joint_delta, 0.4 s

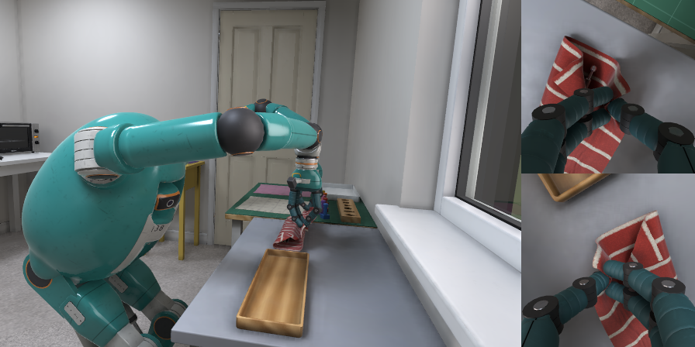R joints 131 38 -83 83 -79 87 96, 539 16 78, 2 -1 -100, -92 40 -2, 0, tips 0 -8 145, 12 4 147, -12 4 147. L joints 145 71 -112 102 -69 73 76, 539 202 80, 2 0 -100, 92 40 2, 0, tips 0 8 146, 12 -4 147, -12 -4 147. Torso joints 302. Base. Camera 582 -887 335, -18 97 -14, 98 19 5

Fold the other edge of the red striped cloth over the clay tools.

R507535509662452485398501t500513494i500489495m500489495 L516575516667410482388500t500486493i500512494m500511495 B500500500
